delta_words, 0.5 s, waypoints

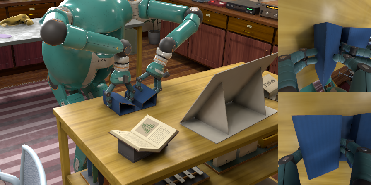R -77 661 1353, -7 100 -4, 83 8 55, 72, tips 0 -45 145, 12 44 146, -12 44 146. L 30 653 1424, -42 86 -29, -72 -52 -47, 35, tips 0 28 127, 12 -24 130, -12 -24 130. Base. Camera 687, 0 41 91, 100 -1 0

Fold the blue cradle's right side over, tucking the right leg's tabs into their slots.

R up 25 near 2 tipaway 0 open 8t500495500i500505501m500505501 L right 3 up 25 away 3 open 13t500506502i500491501m500491501 B500500500
